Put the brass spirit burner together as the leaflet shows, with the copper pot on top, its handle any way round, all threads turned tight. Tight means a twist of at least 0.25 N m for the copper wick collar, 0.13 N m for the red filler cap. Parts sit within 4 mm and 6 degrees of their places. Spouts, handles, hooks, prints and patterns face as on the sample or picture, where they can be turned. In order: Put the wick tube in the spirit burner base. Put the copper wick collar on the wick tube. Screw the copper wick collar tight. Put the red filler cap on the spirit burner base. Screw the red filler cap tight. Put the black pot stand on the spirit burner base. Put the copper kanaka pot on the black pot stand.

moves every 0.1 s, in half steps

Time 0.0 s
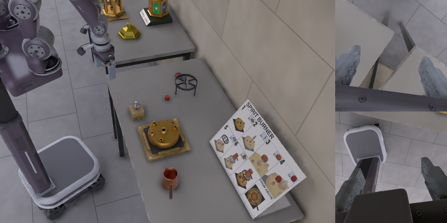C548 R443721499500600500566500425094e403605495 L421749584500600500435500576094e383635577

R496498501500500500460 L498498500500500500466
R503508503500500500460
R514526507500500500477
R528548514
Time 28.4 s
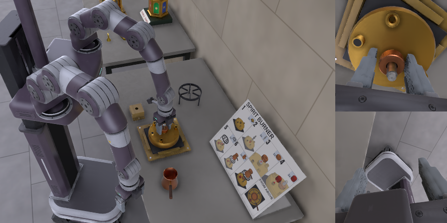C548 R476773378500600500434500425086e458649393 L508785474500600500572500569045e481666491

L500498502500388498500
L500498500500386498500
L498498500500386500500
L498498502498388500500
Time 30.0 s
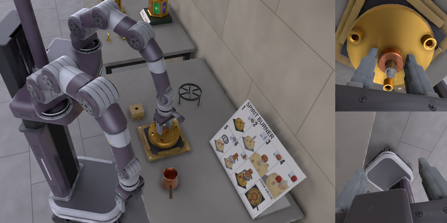C548 R476773378500600500434500425086e458649393 L508785474500600500428500431045e481666491

hold
hold
L498498502500500500487
hold
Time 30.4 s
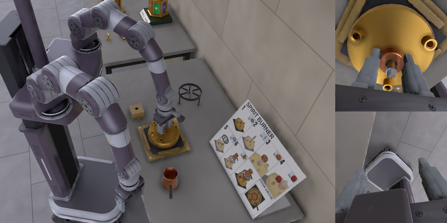C548 R476773378500600500434500425086e458649393 L508785474500600500428500431037e481666491

hold
hold
L498498500500518500500
L498498500500560500500
L498498502500596500500
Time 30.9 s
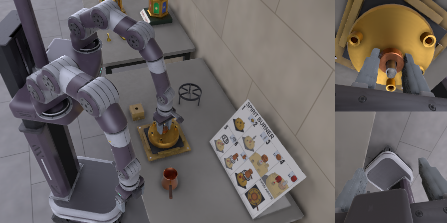C548 R476773378500600500434500425086e458649393 L508785474500600500416500445037e481666491

L498498502500612500500
L498498502500614500500
L498498500500612500500
L498498502500612500500
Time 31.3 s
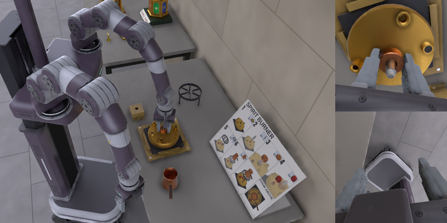C548 R476773378500600500434500425086e458649393 L508785474500600500403500524037e481666491

L498498502500612500500
L498498502500614500500
L498498502500614500500
L498498502500614500500
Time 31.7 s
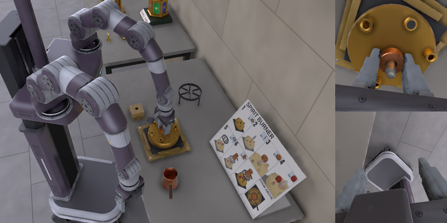C548 R476773378500600500434500425086e458649393 L508785474500600500452500588037e481666491

L498498502500612500500
L498498502500612500500
L497498503500614500500
L498498502500614500500
